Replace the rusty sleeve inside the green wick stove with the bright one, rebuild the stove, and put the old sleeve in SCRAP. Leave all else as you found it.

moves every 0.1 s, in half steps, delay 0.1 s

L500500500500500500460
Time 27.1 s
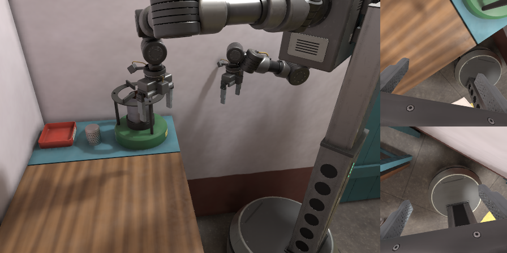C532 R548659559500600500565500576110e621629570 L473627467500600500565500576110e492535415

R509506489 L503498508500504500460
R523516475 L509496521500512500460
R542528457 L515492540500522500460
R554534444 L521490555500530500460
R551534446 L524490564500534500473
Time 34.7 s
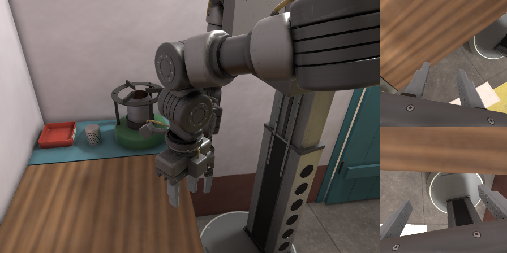C532 R508668433500600500459500591110e518633507 L496618365500600500567500574045e536522329

L501498504 B500500446
B500500440
R500500502 L498500502 B500500434
B500500429
L498500502 B500500424
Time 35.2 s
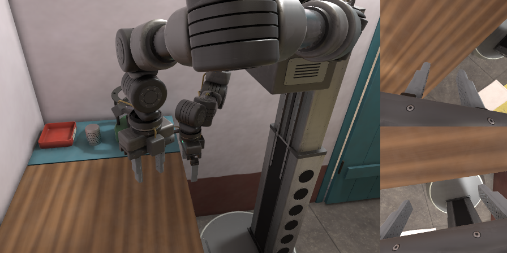C532 R501668447500600500478500598110e525633517 L475618384500600500580500559045e507522340

B500500420
B500500418
B500500415
B500500413
B500500415
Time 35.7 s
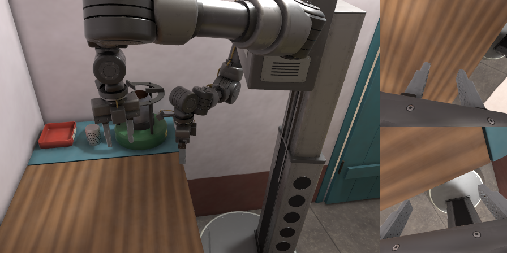C532 R496668470500600500507500600110e540633530 L453618416500600500594500533045e471522365

B500500415
B500500416
B500500417
B500500420
B500500423
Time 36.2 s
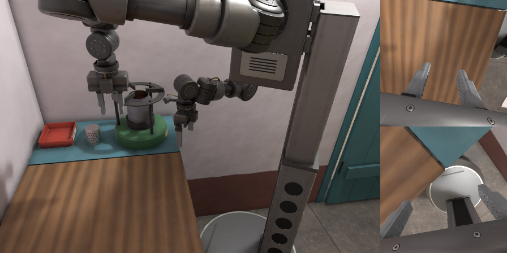C532 R498668494500600500537500593110e558633537 L440618456500600500600500503045e442522401

B500500428
B500500434
B500500440
B500500446
L500500498 B500500452
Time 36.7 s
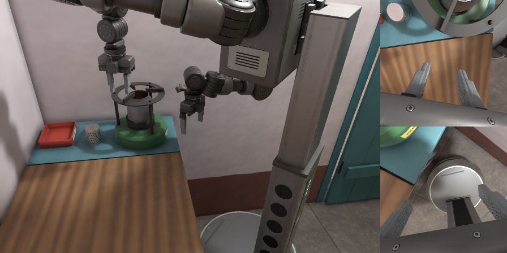C532 R504668511500600500558500582110e574633539 L440618488500600500598500480045e428522437

L500500498 B500500461
B500500469
B500500477
B500500485
R498500498 L501500496 B500500493
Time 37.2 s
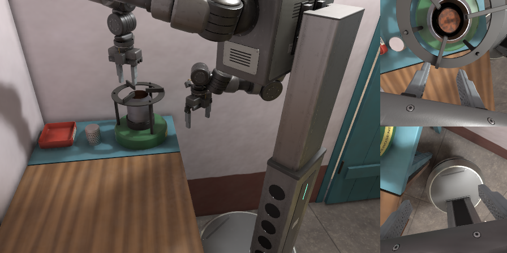C532 R511668522500600500570500572110e583633539 L443618508500600500594500465045e424522457

hold
hold
hold
hold
hold
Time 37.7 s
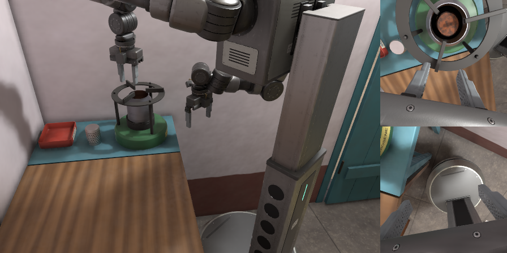C532 R511668522500600500571500571110e584633538 L444618509500600500593500464045e424522459

L502514514500502500500
L504532529500504500500
L504550533500506500500
L502558529
L502556516500502500500
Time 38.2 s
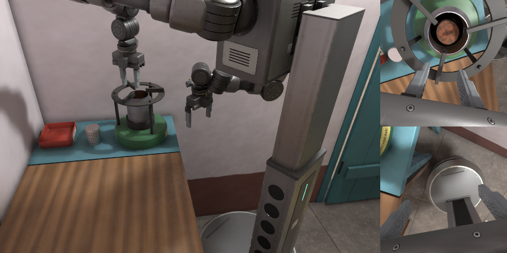C532 R511668522500600500571500571110e584633538 L444625514500600500592500461045e424526464

L501548504
L500540500
L500534500
L500520500
hold
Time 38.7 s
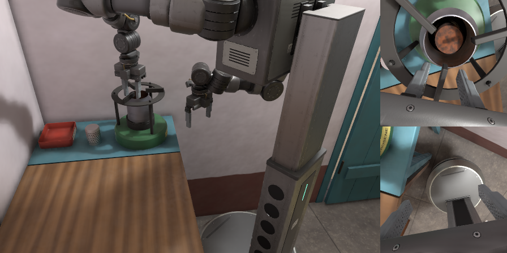C532 R511668522500600500571500571110e584633538 L444637516500600500592500461045e424535468

hold
L502498500500500500460
L502500500500500500460
L500500500500500500460
L500500500500500500471
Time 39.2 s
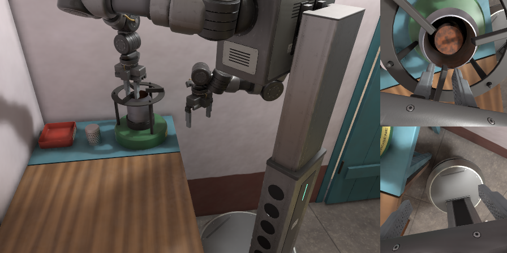C532 R511668522500600500571500571110e584633538 L445637516500600500592500461022e424536468

hold
hold
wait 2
L500484500e500482498
L501466496
L500450484
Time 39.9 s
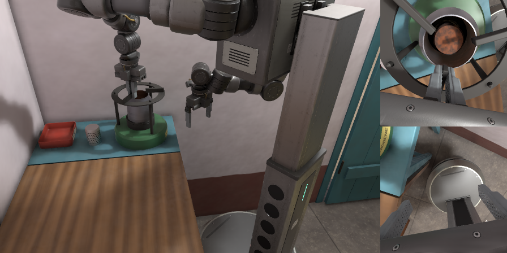C532 R511668522500600500571500571110e584633538 L444636515500600499592500461008e424535468

L501446462
L497458429502502500500
L494476402502504500500
L494492388500504500500
L494498388500504498500e494500390
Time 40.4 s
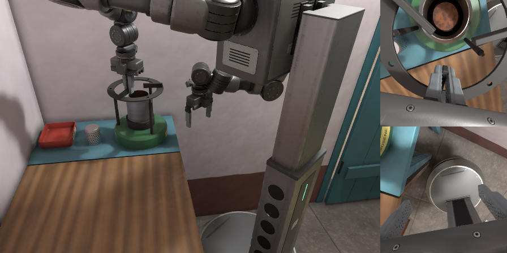C532 R511668522500600500571500571110e584633538 L444626502499600500591501459008e422528454

L496500391e500504387
L496500391500502500500e506508378
L496504391500502500500e514520375
L496512391500504500500e522524376
L495530397
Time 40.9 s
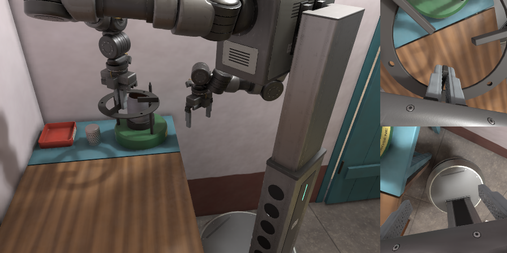C532 R511668522500600500571500571110e584633538 L442627474500600500590500456008e423530424

L496550409500504500500e531554397
Re498504502 L499572429e528564421
L500588452500504498500
L499600476
L499606490502502500500e501556508
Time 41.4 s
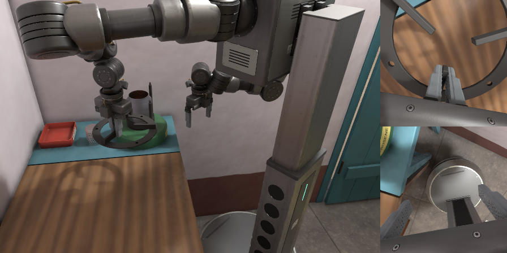C532 R511668522500600500571500571110e583633539 L441642453500600499588500453008e429543402

L500608500502502500500
L502606502502504500500
L502602502
L502594502502502500500
L501574504502502498500
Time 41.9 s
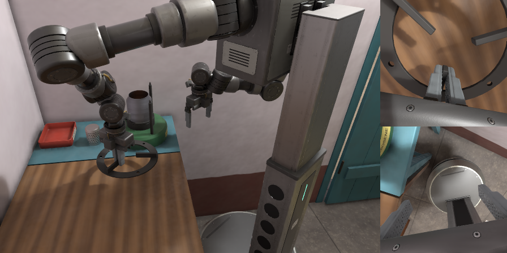C532 R511668522500600500571500571110e584633538 L441670451499600499587500451008e428558409

L501548504
L501522504
hold
hold
hold
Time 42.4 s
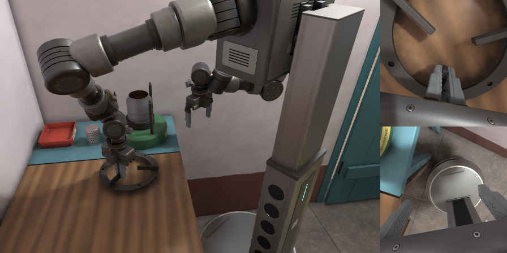C532 R511668522500600500571500571110e584633538 L441683451500600499587500450008e428565413

L502496500
hold
L502496500
hold
hold
L502496502
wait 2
L502508500502500498500
L502520500
L502524500502500500500e500512514
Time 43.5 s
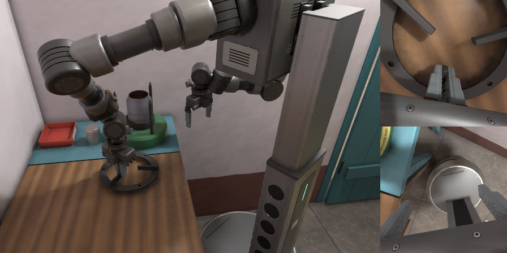C532 R511668522500600500571500571110e584633538 L442684451500600500587499450008e428565413

L500520502
L500510502
hold
hold
hold
L502498500500500500522
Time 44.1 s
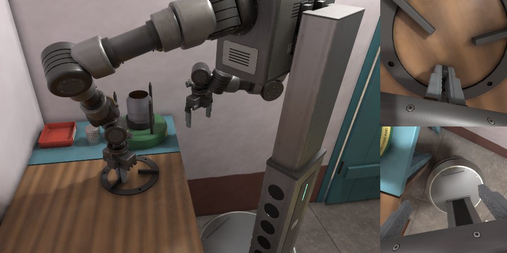C532 R511668522500600500571500571110e584632538 L441688451500600500587500450008e428568416

hold
hold
hold
L500500500
hold
L500488500
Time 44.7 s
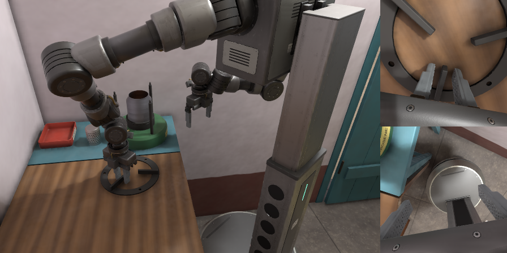C532 R511668522500600500571500571110e584632538 L442688451500600500587500450030e428568416

L500466500
L501438506500500500540
L502414512500500500540
L504404529500500500540
L504406547500500500540
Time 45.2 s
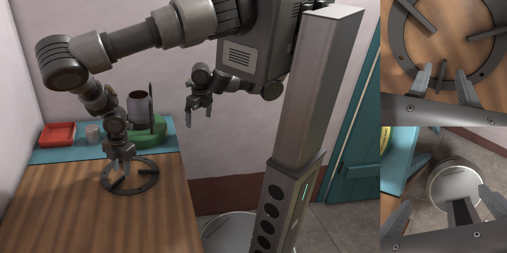C532 R511668522500600500571500571110e584632538 L442676453500600500587500450046e428561412

L506414565500500500540e481460542
L508422580500500500535
L509428588
L510434592
L511438590
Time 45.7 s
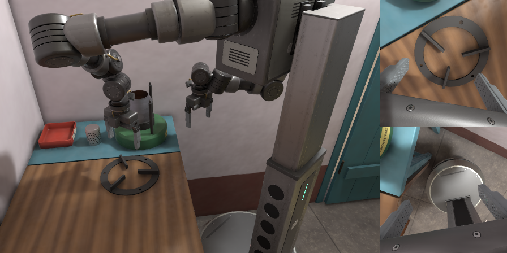C532 R511668522500600500571500571110e584632538 L443655469499600501587501450110e423552422

L510438592
L510438592
L510438594
Re498500500 L510440592e503454589
L510440592
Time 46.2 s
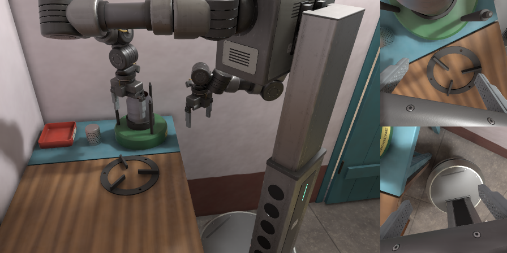C532 R511668522500600500571500571110e584632538 L446639493499600501587501450110e421543444

L510442592
L510446594e519450585
L510466592e525454588
L509498586e524484580
L508526566e518514561
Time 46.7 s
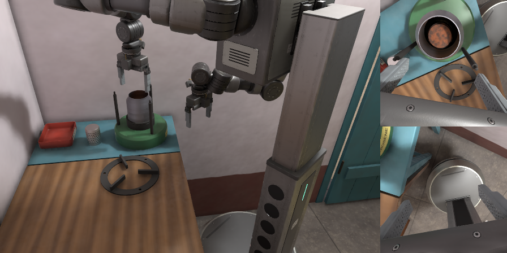C532 R511668522500600500571500571110e584632539 L448625517500600501587501450110e424531467

L502540534
L499534510500502500500
hold
hold
hold
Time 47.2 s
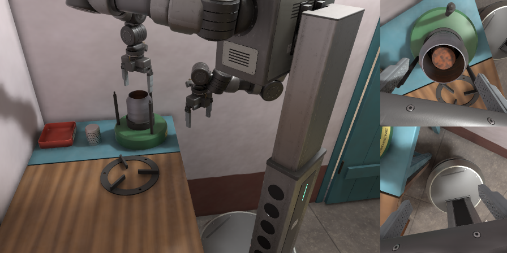C532 R511668522500600500571500571110e584633539 L449632526500600500586500450110e427535476

hold
hold
hold
hold
L498502500
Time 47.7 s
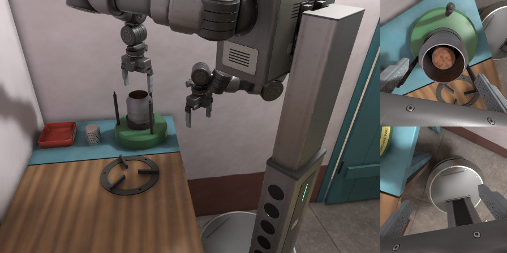C532 R511668522500600500571500571110e584633539 L449632526500600500586500450110e427535476

hold
hold
hold
L500520498
L502542498500498500500
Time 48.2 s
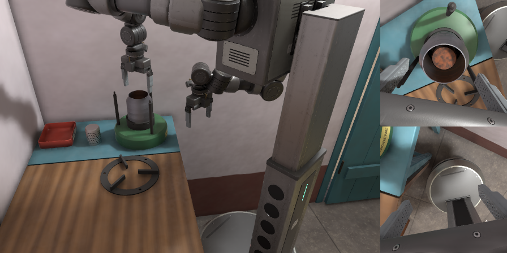C532 R511668522500600500571500571110e584633539 L449632526500600500586501450110e427535476

L502560498
L500564500
L500562500
L500552500
L502542500e505526507
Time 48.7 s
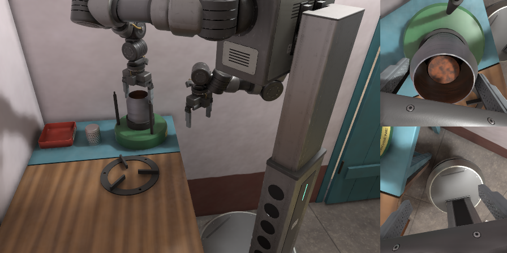C532 R511668522500600500571500571110e584633539 L449648525500600500587500450110e428546478

L500534500e505516509
L500520500e503508506
Le500504500
hold
hold
L500500500500500500460
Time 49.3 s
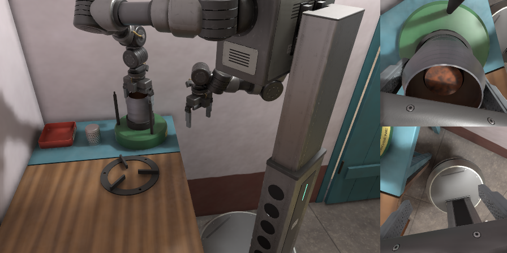C532 R511668522500600500571500571110e583633539 L449653525500600500587500450110e429550479

L500500500500500498460
L500500500500500498460
L502500500500500500490
L502500500500500500490
L502500500500500500490
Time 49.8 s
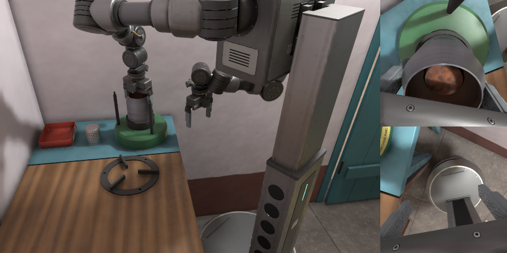C532 R511668522500600500571500571110e583633539 L449653525500600500587500450102e429550479

L500500500
hold
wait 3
L500484500
L500466500
L500444502
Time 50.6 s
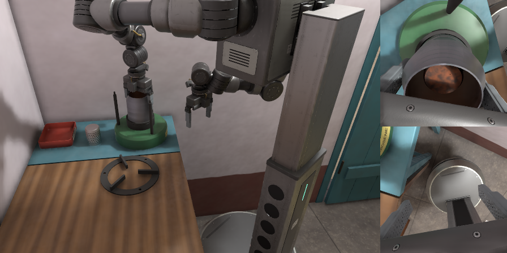C532 R511668522500600500571500571110e583633539 L449652525500600500587500450102e428549479

L500430500
L502418500
L500410498
L497402494e498430484
L490404481e494430467
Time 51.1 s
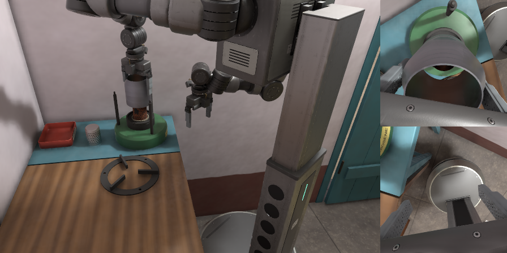C532 R511668522500600500571500571110e583633539 L449632525500600501587500450102e427537476

L478424455e486446440
L463456427e479470415
L455494412e478498406
L451524407e480512405
L451542411
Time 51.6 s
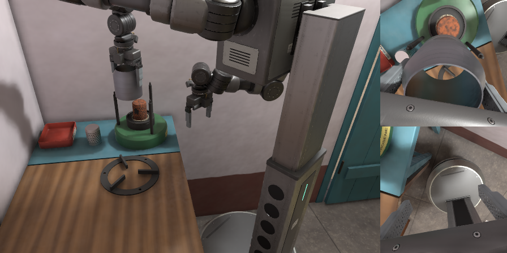C532 R511668522500600500571500571110e584633538 L441620510500600501587500450102e423527459

L450544417
L446544420
L439546422
L435546427
L431546429e504520436
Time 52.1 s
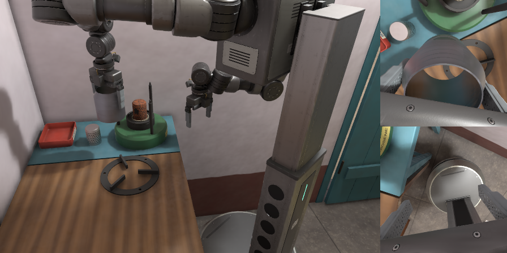C532 R511668522500600500571500571110e584633539 L427632489500600501587500450102e421534437

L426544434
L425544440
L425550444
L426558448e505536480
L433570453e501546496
